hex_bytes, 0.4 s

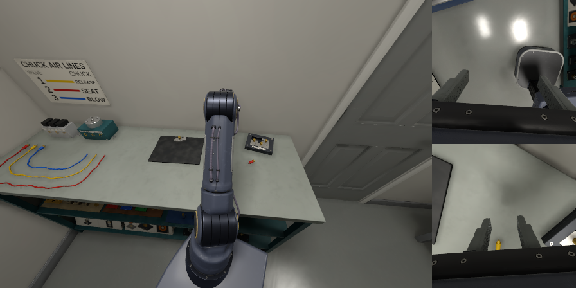R 50 558 667, 0 100 1, 90 0 43, 40. L -519 404 -308, 0 100 0, 40 0 91, 110. Base. Head -66 45. Camera 658, 0 71 71, 100 0 0

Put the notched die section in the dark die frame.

9A949D8017E87F3E5AA258057FF802800800800000800800800800800
